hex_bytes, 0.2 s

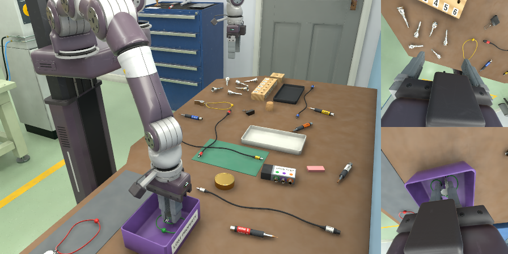R -72 546 571, 0 100 1, 86 1 -51, 19. L 174 378 1370, 0 100 0, -32 0 -95, 94. Base. Camera 577, -2 48 88, 100 5 0

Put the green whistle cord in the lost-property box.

8007FE867800800800FFA800800800800800800000800800800
